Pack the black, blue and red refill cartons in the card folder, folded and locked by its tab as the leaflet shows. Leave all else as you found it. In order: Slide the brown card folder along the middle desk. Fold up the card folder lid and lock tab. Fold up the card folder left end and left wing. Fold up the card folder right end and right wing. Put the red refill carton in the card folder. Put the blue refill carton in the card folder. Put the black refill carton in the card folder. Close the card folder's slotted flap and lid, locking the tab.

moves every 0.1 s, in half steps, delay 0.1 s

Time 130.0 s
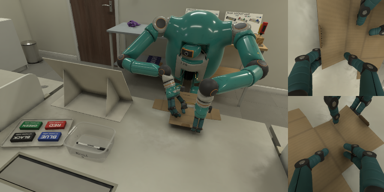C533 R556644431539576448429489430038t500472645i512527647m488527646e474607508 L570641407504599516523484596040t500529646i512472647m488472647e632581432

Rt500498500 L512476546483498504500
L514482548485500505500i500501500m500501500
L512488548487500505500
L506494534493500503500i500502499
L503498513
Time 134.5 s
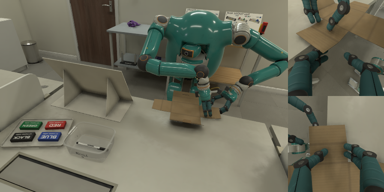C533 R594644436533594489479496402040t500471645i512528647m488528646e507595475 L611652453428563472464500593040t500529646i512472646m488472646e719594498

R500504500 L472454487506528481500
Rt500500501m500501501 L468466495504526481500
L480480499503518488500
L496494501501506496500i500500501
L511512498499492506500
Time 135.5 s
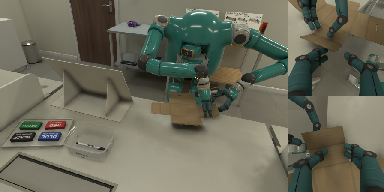C533 R594644436533594489479496402040t500471646i512528647m488528647e507595475 L610649451428566477469499595040t500529646i512472647m488472646e719586488

R457472509m500500499 Li500500499
R418488518e427500531
R398496524e412504543 L500500500
R398498524e413498548
R399502522e416494553
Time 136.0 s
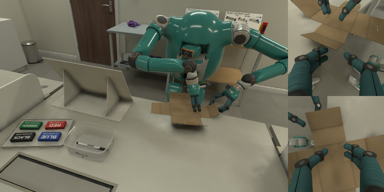C533 R576639440533594489478496402040t500471646i512528647m488528646e494593480 L611649451428565476468499595040t500529646i512472646m488472646e719587490

R405506521
R437522514
R472536506 L496498499500502498500
R492530500 L486480499502512490500
R498512500 L474462498504524482500
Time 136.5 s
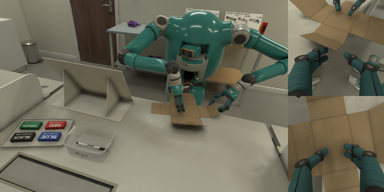C533 R559644444533594489479497402040t500471646i512527647m488528646e478594492 L610648451429566477469499595040t500529646i512472646m488472646e719587489

Rm500500501 L466468498505528479500
L459482501503530478500
L454498504503530478500
L454506504503528480500i500500501
L469506503501518488500i500500501
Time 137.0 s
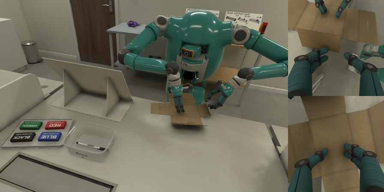C533 R559644443533594489479496402040t500471646i512528647m488527646e478594492 L600643452439580497495500600040t500529646i512472646m488472646e710585469

L492502500
Rm500501502 L521496499501490506500
L537490498500478516500
L546500506499472520500
Rm500502501 L544516514497472522500
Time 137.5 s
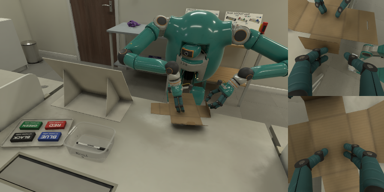C533 R559644443533594489479496402040t500471646i512527647m488527647e478594492 L603642452437577494490500599040t500529646i512472647m488472646e710585469

L531536515495472521500
L516552512496472519500
L498562510494474517500
L484560509494476515500e476616612
L461538508496484509500e456614595
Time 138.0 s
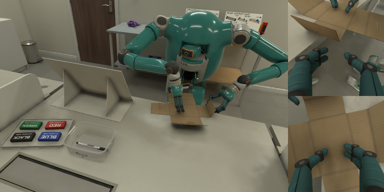C533 R559644443533594489478496402040t500471646i512527647m488527647e478594492 L607655455428564474466500594040t500529646i512472647m488472646e717594492

Rm500502501 L447512506e447592551
L461480501
L486458499501504496500
Rm500502501 L495446493504512493500
L488444489505518489500
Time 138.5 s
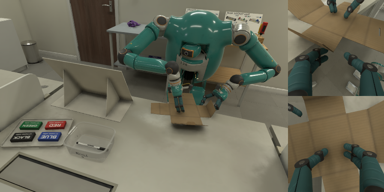C533 R559644444533594489479496402040t500471646i512528647m488527647e478594492 L599652456428563472463500593040t500529646i512472647m488472646e709611503

L474450488506524485500
L464458494506526483500
Rm500503501 L457472498504528481500
Rm500503501 L454486502503528480500
Rm500503501 L452498503503528480500
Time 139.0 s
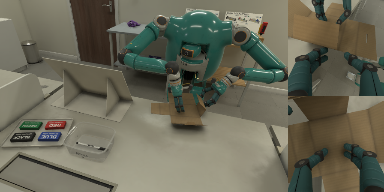C533 R559644444533594489479496402040t500471646i512528647m488528647e478594492 L591641454434575490485500599040t500529646i512472647m488472646e704605477

Rm500503500 L454506504502526482500
L470506503501516488500
L492502500501504496500
L516496500501492506500
L533492497499484512500i500500499
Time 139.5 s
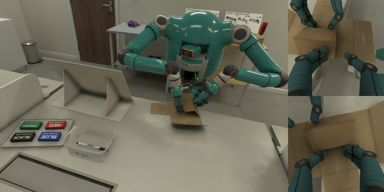C533 R559644444533594489479496402040t500471646i512528647m488528646e478594492 L584642455441581499499500600040t500529646i512472647m488472646e691607463

L540494497499480514500
L540500495498480516500
L543510493498478516500i500500501
Rm500502502 L540516495499480514500i500500501
L525512498498488508500
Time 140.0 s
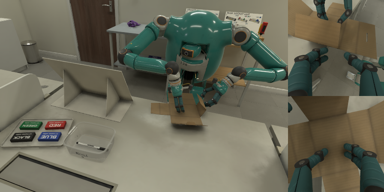C533 R559644444533594489479496402040t500471646i512528647m488528646e478594492 L595642454432572487480499598040t500529646i512472646m488472646e705603478

Rm500501502
hold
hold
R502496500m500502501 L497480497499508496500
R502488500 L493460494500518492500
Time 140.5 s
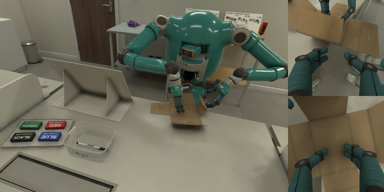C533 R559644444533594489479496402040t500471646i512528647m488528647e478594492 L596643454431571484477500597040t500529646i512472647m488472646e709603483

R500482498 L492450492500522490500
R496482501m500499499 L490448491501520488500
R472478516497506493500 L476434488500514482500
R446476531495512485500 L459426482499506477500
R422486544492516480500 L432444474500502475500
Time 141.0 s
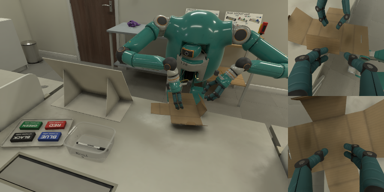C533 R555639446536593487475496403040t500471646i512528647m488528647e475592494 L592627451439579494493502600040t500529646i512472647m488472646e703593466

R411498549491518477500 L411474467500502475500
R406504550491518475500 L401490465500506475500
R406506550491518475500 L402498463500512475500
R406506552491518477500 L403506466499514477500
R410508551491518477500 L404516472499512479500
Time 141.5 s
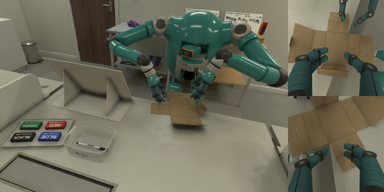C533 R532638459551582473459496409040t500471646i512528647m488528647e455586527 L569622442459591497500503600040t500529646i512472647m488472646e667593440

R424518546489518475500 L406530482500508482500
R440532540489520475500 L408542491501502486500
R471550530489522475500 L412550498500500490500
R495562521489520477500 L420554502500500492500
R504548517495512485500 L437556504499500494500e432518519
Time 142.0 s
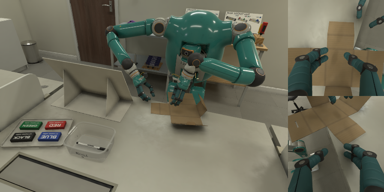C533 R517644467561564454442497419040t500471646i512528647m488527645e450576555 L545632439473596500505502600040t500529646i512472647m488472646e636592436

L456558502499498496500e455524518
R497500495504498501500m500499503 L513484495500500502500e518492494
Rm500498504
R502502492504500499500
Rm500499501
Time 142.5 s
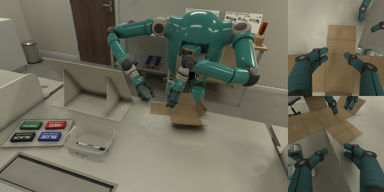C533 R517644467562560449440494421040t500471646i512528647m488528647e451578559 L542634439474597500505502600040t500529646i512472647m488472646e630592437

R502504502m500499500
R502500502 L495506497
R501486504 L484526498500500498500
R499472512 L477540501501502496500
R496468526 L484538500
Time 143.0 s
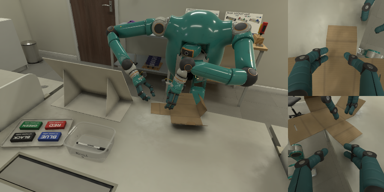C533 R517642468562560449439495421040t500471646i512528647m488528647e451577558 L539638439475597500505501600040t500529646i512472647m488472646e628593438

R497476532 L494528501
R499488520
L500504500
hold
hold
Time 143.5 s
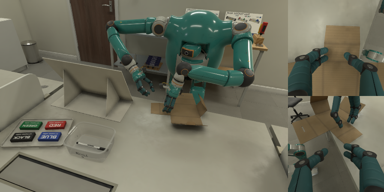C533 R516638473562561450439496420040t500471646i512528647m488528647e450569562 L538642439476597500506501600040t500529646i512472647m488472646e626594439

hold
L493512503
R502502502 L486522507
R512506517502508500500 L489518514500506500500
R523508532502516498500 L497508520500512500500
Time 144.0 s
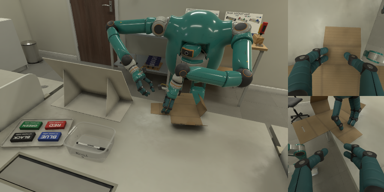C533 R517638473561561449439496421040t500471646i512528647m488528647e450570562 L536645439476597500506502600040t500529646i512472647m488472646e625595440

R525506532502516498500 L501508521500514500500
R522504528503510497500 L502508517502512500500m500502501
R521504525503508497500 L503506515502510500500m500503501
R524506528502512498500 L504506519502512500500m500504501
R527508533504516499500 L505508522502516500500m500505501
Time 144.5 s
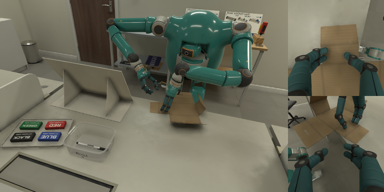C533 R523640481556561444430499429040t500471646i512528647m488527647e450566564 L536644443476597501517503599042t500529646i512472647m488469647e624595440

R523514532504518499500 L507508524504518499500m500506501
R520526521502514498500 L507508524504518499500m500506500
R513538507502510500500 L505508522502514498500m500507500
R508546494
R503538488 L503508505
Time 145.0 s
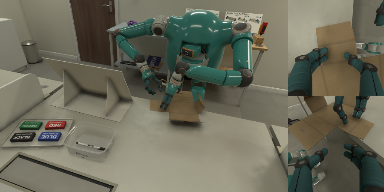C533 R528648486549562439421501439040t500471646i512528647m488527647e460589581 L537644448476597504530503595040t500529646i512472647m488472647e625595440

R499520494 L503508503m500505500
hold
R500500500
Lm500504499
hold
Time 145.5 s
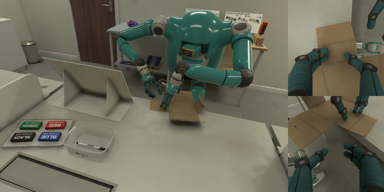C533 R528650485549562439421501438040t500471646i512528647m488527647e461591580 L537644448476597504531503595040t500529646i512472647m488472647e625595440

hold
hold
R503498505507488506500
R506496510513478513500e462458440 Lm500502500
R506496510516474518500e462456432
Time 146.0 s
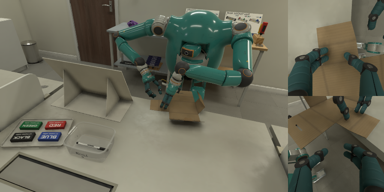C533 R529650486550566444425501434040t500471646i512528647m488527647e459589578 L537645448476597505531503595039t500529646i512472647m488474646e625595440

R506498512518472519500e472466436 Lm500501501
R506496512518472519500e479476440
R508496512518472519500 Lm500500501
R508496512519474517500
R508496512517474516500
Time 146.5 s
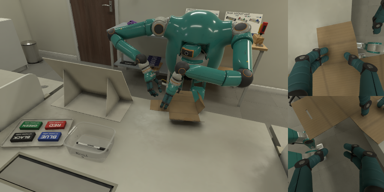C533 R531649490548583471446502416040t500471646i512528647m488527647e452582559 L537645448476597505531503595039t500529646i512472647m488474646e625595440

R508498510517472516500 Lm500500501
R510498510518472519500 Lm500499501
R510496510518472519500
R509496512519472517500
R509498512519474517500 Lm500498501
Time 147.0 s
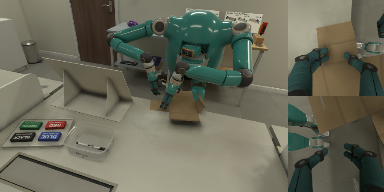C533 R532649494539592494466508406040t500471646i512528647m488527647e452586547 L537645449476597505531503595039t500529646i512472647m488474646e625595440

R512498511516474518500
R514498509516474518500
R519498508515478514500 Lm500498501
R530500503510486509500
R541500499 Lm500497501
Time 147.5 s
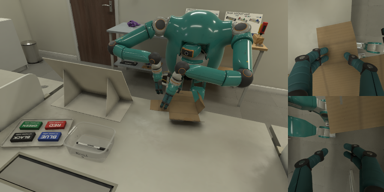C533 R536649497524596514486518403040t500471646i512528647m488527647e457593529 L537645449476597505531503595039t500529646i512472647m488473646e625595440

R539500499
R533500497 L502506502
R530500497 L503506505
R528500496 L503506505
R528500496 L503506505
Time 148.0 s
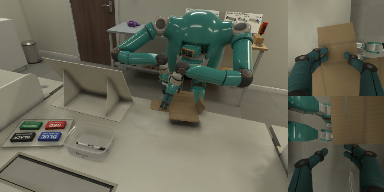C533 R545648496523596516487519403040t500471646i512528647m488527647e464601520 L538645449476597505531503595040t500529646i512472647m488472646e625595440

R528500494 L503506505
R526500494 L503506505
R524500495 L501506504
R517500496
Rm500500499 Lm500499502
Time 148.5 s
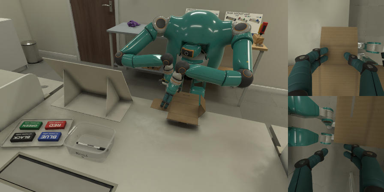C533 R552648495523596515487519403040t500471646i512528647m488527647e470605514 L538645450476597505530503595040t500529646i512472647m488471646e625596440

Ri500500499
hold
Rm500501500 L502506502m500499501
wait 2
R478502505494510492500i500500501
R458502511487516485500 Lm500500501
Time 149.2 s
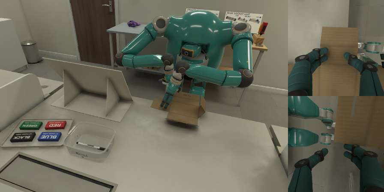C533 R553648495524596515487519403040t500471646i512528646m488528646e470605513 L538644450476597505530503595040t500529646i512472647m488471647e625596440

R446502510484502482500 Lm500501500
R448502504484488480500
R455502500484492480500 Lm500501500
R462502497486506478500
R464504496486520478500
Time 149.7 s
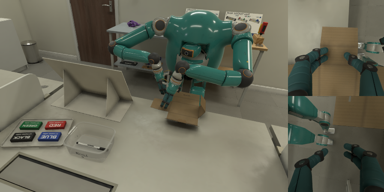C533 R541649496539592503488508401040t500471646i512528647m488528646e456593536 L538644450476597505531503595040t500529646i512472647m488471647e625596440

R468504495488528481500 Lm500501500
R476504497491526484500
R482504496492522488500
R486502497492522490500 Lm500502500
R488502497492522490500
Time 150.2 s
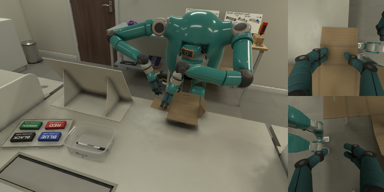C533 R534650495553583483467502406040t500471646i512528647m488528646e451581556 L538645450476597505531503595040t500529646i512472647m488471647e625596440

R488502497494522490500
R487502495494522490500
R489502493492522490500
R491504494492522490500
R490504491492524490500 Lm500503501
